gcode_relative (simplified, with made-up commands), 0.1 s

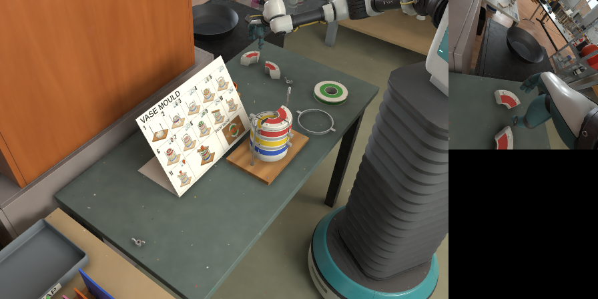R 311 -735 123, 0 0 -100, 5 -100 0, 61, tips 15 9 125, 24 85 126, 7 85 125, -10 40 66, -22 39 60. Base. Camera 1016 727 1148, -25 -65 -72, -93 36 0

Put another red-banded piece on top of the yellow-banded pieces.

G91 G1 X0.5 Y-0.2 Z-0.4 A0.0 B0.0 C0.0 S61.3
M100 (base) -3.3 -6.9 0.4
